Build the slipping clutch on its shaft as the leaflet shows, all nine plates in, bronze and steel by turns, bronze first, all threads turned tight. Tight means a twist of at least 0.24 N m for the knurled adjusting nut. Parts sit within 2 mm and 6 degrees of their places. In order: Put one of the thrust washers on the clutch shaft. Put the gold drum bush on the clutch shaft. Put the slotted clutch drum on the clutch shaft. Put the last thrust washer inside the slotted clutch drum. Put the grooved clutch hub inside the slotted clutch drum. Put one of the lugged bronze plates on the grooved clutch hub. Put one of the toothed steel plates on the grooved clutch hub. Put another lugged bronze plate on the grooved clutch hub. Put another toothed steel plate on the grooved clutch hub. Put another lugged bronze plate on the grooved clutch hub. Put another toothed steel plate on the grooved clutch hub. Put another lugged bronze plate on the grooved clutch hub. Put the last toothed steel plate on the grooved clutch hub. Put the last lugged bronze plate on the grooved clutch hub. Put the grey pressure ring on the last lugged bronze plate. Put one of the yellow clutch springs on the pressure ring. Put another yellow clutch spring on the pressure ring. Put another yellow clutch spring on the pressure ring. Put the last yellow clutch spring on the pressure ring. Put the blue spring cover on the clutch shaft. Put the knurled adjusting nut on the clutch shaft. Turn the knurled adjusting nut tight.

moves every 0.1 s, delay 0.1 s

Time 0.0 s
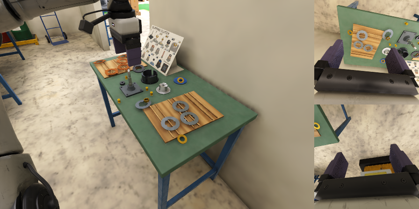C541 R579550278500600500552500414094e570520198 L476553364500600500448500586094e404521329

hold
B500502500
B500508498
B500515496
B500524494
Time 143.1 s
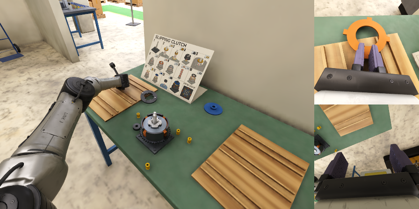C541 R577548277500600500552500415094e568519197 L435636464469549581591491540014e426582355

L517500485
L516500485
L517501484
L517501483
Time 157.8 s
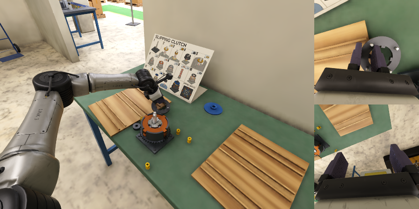C541 R581548277500600500552500415094e572519198 L505624407541585533534520408023e415573352

L495450481495490498500
L493452473495489498500
L491458466496490498500
L489466460496490498500
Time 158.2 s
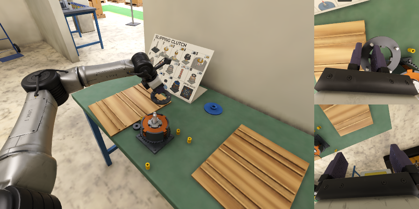C541 R577548277500600500552500415094e568519197 L499606399538586534546514412023e407572350

L487473454496490497500
L486481450496490497500
L486490451495490497500
L488500455495490497500
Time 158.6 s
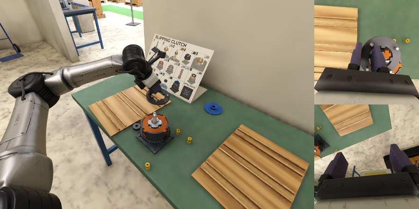C541 R577548277500600500552500415094e568519197 L494594381537586535558508419023e400574347

L491508464496490497500
L494515477497491498500
L497521488497494498500
Re500500500 L499527496e494508497
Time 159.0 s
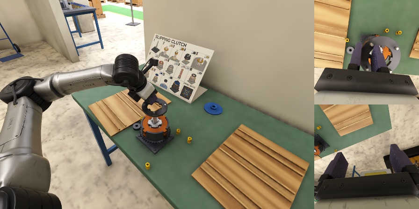C541 R581548277500600500552500415094e572519198 L494597367535586536569502428023e399576345

L500529499e496508497
L500527499
L500521499
L500510500
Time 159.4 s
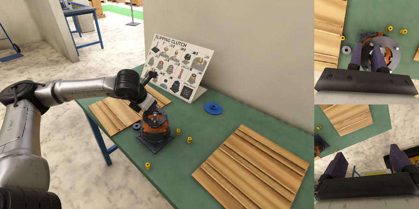C541 R581548277500600500552500415094e572519198 L494608366535587536571500429023e397578344

hold
hold
hold
hold
L500502500501500501500
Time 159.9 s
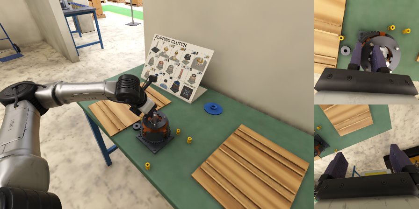C541 R577548277500600500552500415094e568519197 L490611365535587535571500429023e393579343

L501505500
L501506499501500501500
L500505499
L500503500
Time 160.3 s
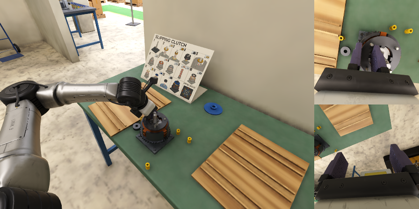C541 R577548277500600500552500415094e568519197 L490614365534587537571503430023e393578343

hold
hold
L499499500
hold
L500499501
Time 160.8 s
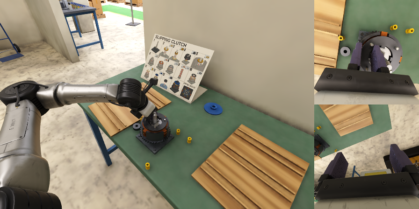C541 R577548277500600500552500415094e568519197 L490614365534587537571503429023e393578343

L500499502
L499499502
L499500501499500499500
L499501501499500499510
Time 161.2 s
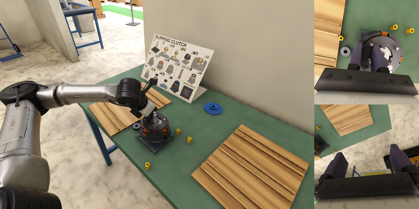C541 R581548277500600500552500415094e572519198 L494614366534587537571502429023e397578344

L499501501499500499506
hold
hold
hold
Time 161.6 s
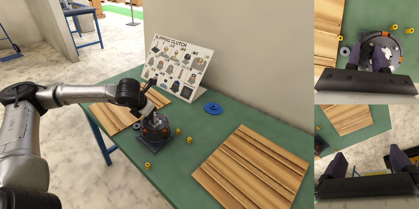C541 R577548277500600500552500415094e568519197 L490615365535587536571501429031e392579342

L500498500
L499495501
L498489502
L499484501
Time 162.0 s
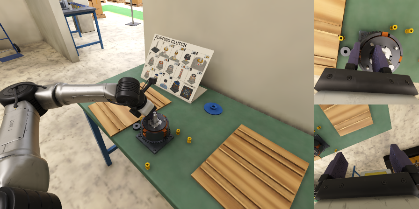C541 R577548277500600500552500415094e568519197 L489614365535587536571500429029e392579342

L500476500
L500471500500499500491
L499475502500496500500
L498485504500492500500
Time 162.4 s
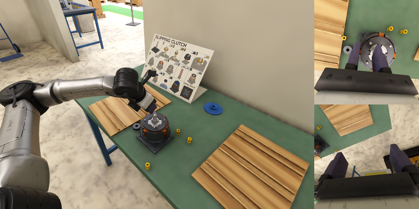C541 R577548277500600500552500415094e568519197 L489605366535587536571500430029e393578343

L497496508500487500500
L496504511500483500500
L494509515500481500500
L493510517500480500500
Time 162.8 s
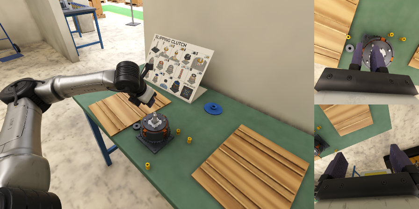C541 R577548277500600500552500415094e568519197 L488602369527587542584500446020e395576344

L492511520500480500500
L491513522500481500500
L490515523500481500500
L490516523500480500500
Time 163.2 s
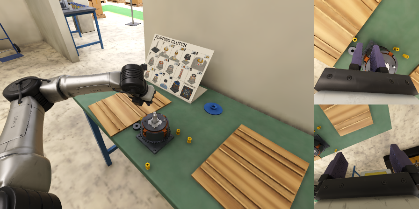C541 R577548277500600500552500415094e568519197 L485606377516587547595500468020e397576345

L490516523500480500500
L490516523500481500500
L490516523501481500500
L491517522501480500500
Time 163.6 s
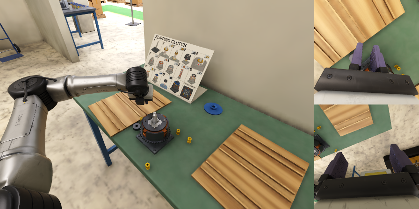C541 R577548277500600500552500415094e568519197 L480614388500587550600500500020e400575347

L491518522500480500500
L491518521500480500500
L491518519500480500500
Re500500500 L492517516500481500500e515495506
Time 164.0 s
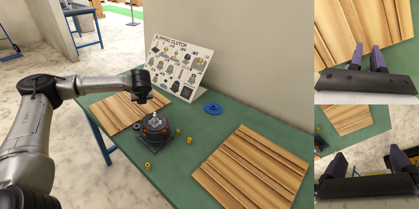C541 R577548277500600500552500415094e568519197 L476621397486587548596500528020e406575349

L493516513500481500500
L495513511500481500500
L496514506500480501500
L497512503500482500500
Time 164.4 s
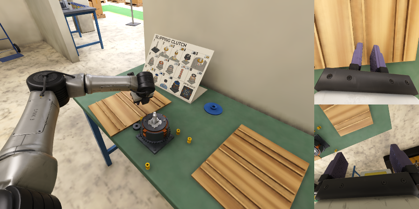C541 R577548277500600500552500415094e568519197 L473627401475587543586500551020e410573351

L499507501500489500500
hold
hold
L500500500500500500500
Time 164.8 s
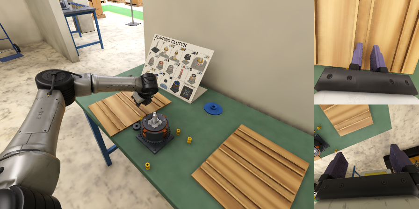C541 R577548277500600500552500415094e568519197 L473631402467587538576500565020e415573352

L500501500
L500507500
L501513500
L501517500
L501517500
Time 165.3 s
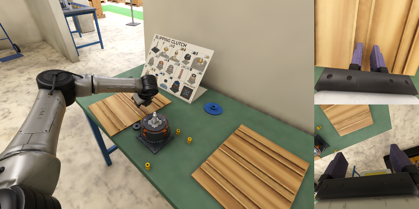C541 R577548277500600500552500415094e568519197 L473633402467587538576500565020e415574352

L500511500
L499505500
hold
L500500500500500500480
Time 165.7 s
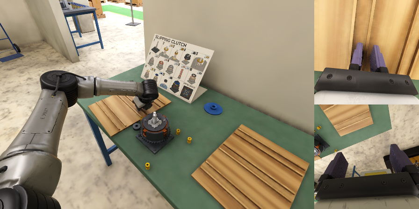C541 R577548277500600500552500415094e568519197 L473638402467587538576500565020e416575353

hold
hold
hold
hold
hold
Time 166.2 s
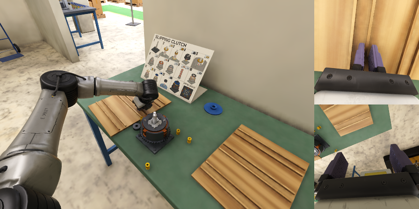C541 R577548277500600500552500415094e568519197 L473638402467587538576500565009e416575353

hold
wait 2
L498500502500499500500
L496500505
L492500511500498500500
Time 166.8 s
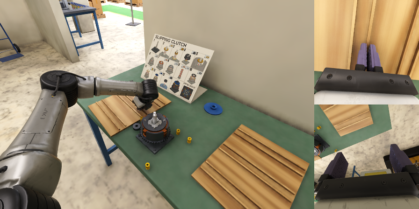C541 R577548277500600500552500415094e568519197 L473638403467587538576500565005e416575353

L489500516500498500500
L488500518500498500500
L488500518501498500500
L488500518501498500500
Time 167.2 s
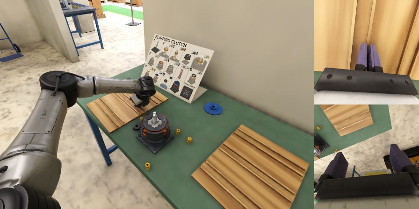C541 R577548277500600500552500415094e568519197 L468638409466587536574500567005e416575353

L488500518500498500500
L487500518500498500500
L487500518
L487500518501498500500e504498500
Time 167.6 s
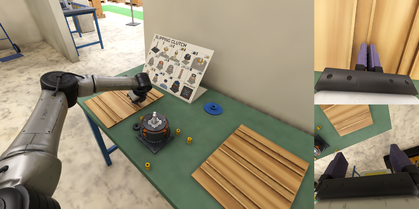C541 R577548277500600500552500415094e568519197 L463638416466587535572500569005e416575353

L488500519e506498501
L488500519501498500500e506499502
L489500517500498501500
L490500514500498501500
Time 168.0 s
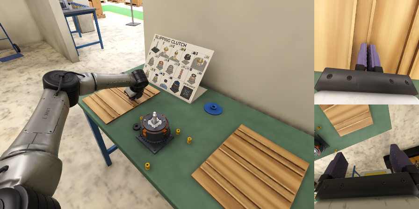C541 R577548277500600500552500415094e568519197 L458638424465587535570500571005e418575353

L493500511
L496500506501499500500
hold
hold
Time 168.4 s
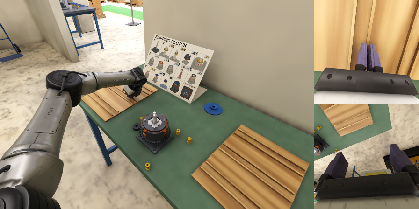C541 R577548277500600500552500415094e568519197 L456638428464587534569500573005e420575354

L500500500500500500512
hold
hold
hold
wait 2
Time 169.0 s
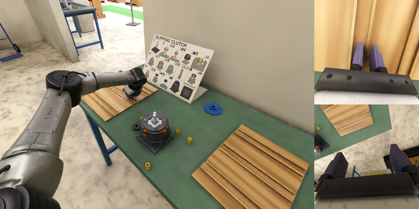C541 R577548277500600500552500415094e568519197 L456638428464587534569500573017e420575354

L500498500
L500492500
L500486499500501500510
L503488495498505498500
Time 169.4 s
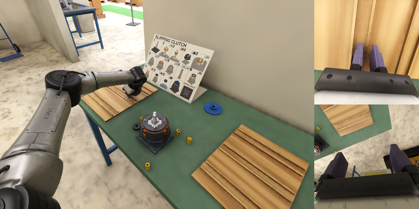C541 R577548277500600500552500415094e568519197 L456635428464587535569500572017e419574353

L505494490495510496500
L508498484493514495500
L511499479493516494500
L514500473493516494500
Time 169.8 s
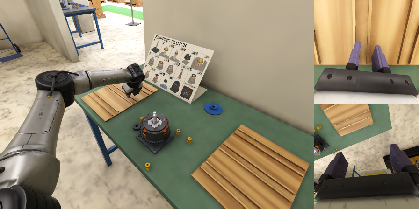C541 R577548277500600500552500415094e568519197 L459633421476591533581500559027e412575351

L515500469492516495500
L516500466492516496500
L516499465491516496500
L516499464491516496500
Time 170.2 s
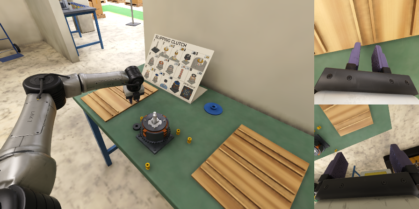C541 R577548277500600500552500415094e568519197 L465633410488595527591500541027e406575349

L516500464491515497500
L516500463490516498500
L516500464490516498500
L514500467490516499500
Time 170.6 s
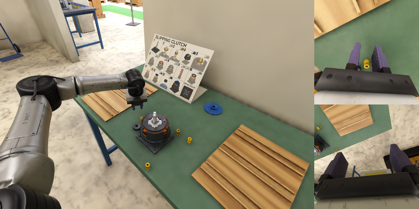C541 R577548277500600500552500415094e568519197 L472633393498599515599500516027e402576348

L512500471491516499500
L511499476491516500500
L508500481491514500500
L505500489494509500500
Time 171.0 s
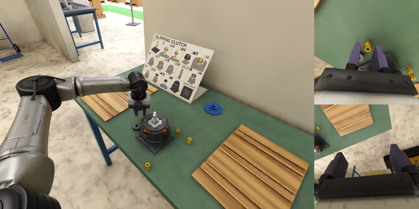C541 R577548277500600500552500415094e568519197 L477633383500600504600500496027e402576348

hold
hold
hold
hold
L500503500500505500500
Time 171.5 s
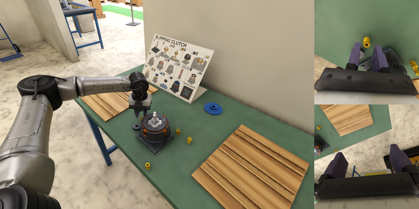C541 R577548277500600500552500415094e568519197 L477633381500600500600500491027e403576348

L500507500500510500500
L500509501500512500500
L500509501500511500500
L500513500500507500500
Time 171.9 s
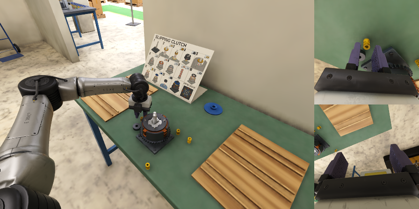C541 R577548277500600500552500415094e568519197 L477635381500600500598500480027e404576348

L500516500
L500511500
hold
L500500500500500500500
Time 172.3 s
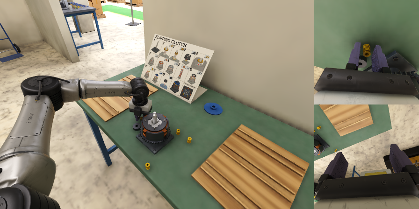C541 R577548277500600500552500415094e568519197 L477640382500600500596500474027e404577349

L500500500500500500479
hold
hold
hold
hold
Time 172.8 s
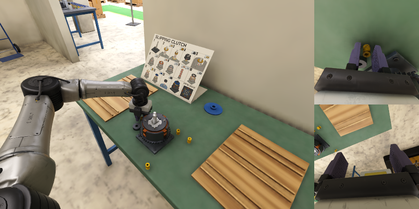C541 R577548277500600500552500415094e568519197 L477640382500600500596500474022e404577349

hold
L500498500
L500491500
L500482500500501500500
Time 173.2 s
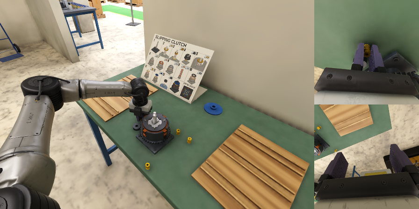C541 R577548277500600500552500415094e568519197 L477640382500600500596500474014e404577349

L502471498500503500500
L505463495500504500500
L511457490500504500500
Re500500501 L515455486500504501500e508489503
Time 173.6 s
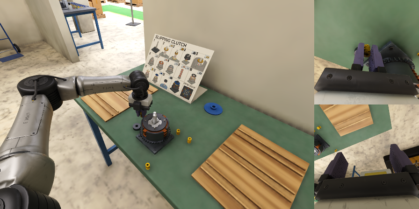C541 R577548277500600500552500415094e568519197 L478629381501600500596500470014e403576348

L521456481500505501500
L524458479500505500500
L523467478499505500500
L521475480499504500500
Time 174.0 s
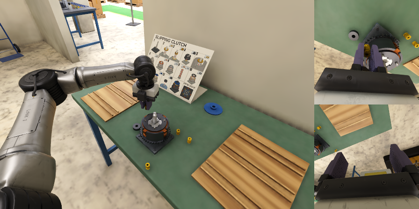C541 R577548277500600500552500415094e568519197 L487609372500600501593500464014e410570351

L517486483500504500500
L512497488500504500500
L506509494
L502516498
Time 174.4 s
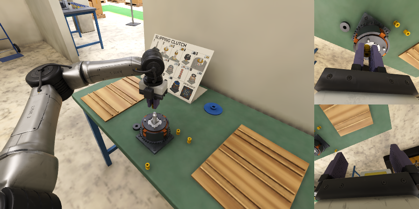C541 R577548277500600500552500415094e568519197 L493604366500600500591500459014e413568352

L500513500
L500505500
hold
hold
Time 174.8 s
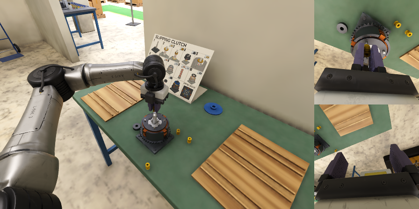C541 R577548277500600500552500415094e568519197 L494609366500600500591500458014e414569352

L500504500
L500507500
L500507501
L500506501
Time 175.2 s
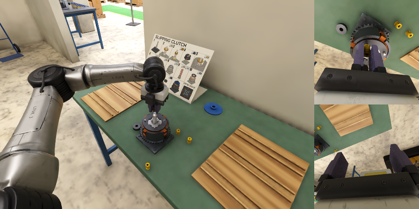C541 R577548277500600500552500415094e568519197 L494611366500600500591500458014e414569352

L500507500
L500508500
L500505500
L500502500
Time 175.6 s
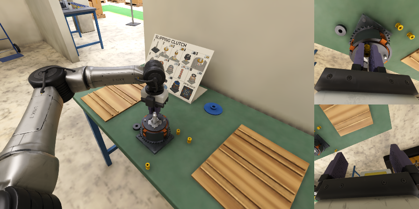C541 R577548277500600500552500415094e568519197 L494614366500600500591500458014e414570352

hold
hold
L500500500500500500510
hold
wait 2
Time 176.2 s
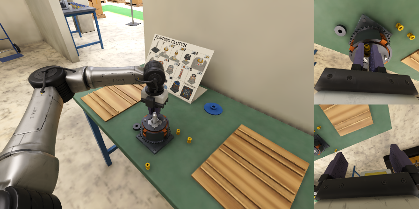C541 R577548277500600500552500415094e568519197 L494614366500600500591500458023e414570352

hold
hold
L500496500
L500489500
L500481500
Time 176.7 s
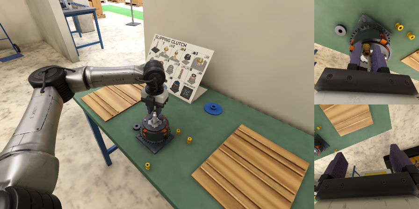C541 R577548277500600500552500415094e568519197 L494612366500600500591500458024e414570352

L500475500
L502476499501502500504
L506482498503505499500
L514492496505508497500
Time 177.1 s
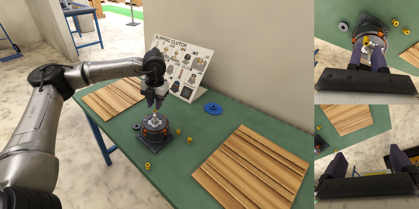C541 R577548277500600500552500415094e568519197 L494603366500600501590500457024e414568352

L522500492507509496500e510492502
L531509488508510495500
L538515486508511495500
L541521484507511495500
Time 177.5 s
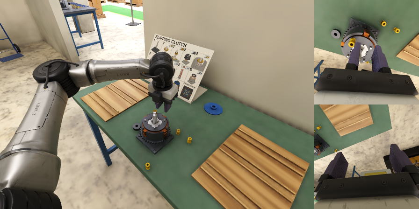C541 R577548277500600500552500415094e568519197 L505604362507599511583500445028e419565353

L542524483507511494500
L540528484507511494500
L538532485506511494500
L534535487506511493500
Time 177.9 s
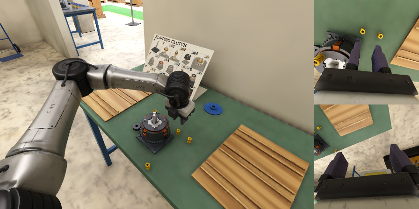C541 R577548277500600500552500415094e568519197 L522615356517597519574501432028e431565355

L527537489506511492500e520508501
L519534493506511492500
L511528496506512492500
L505519498504509494500
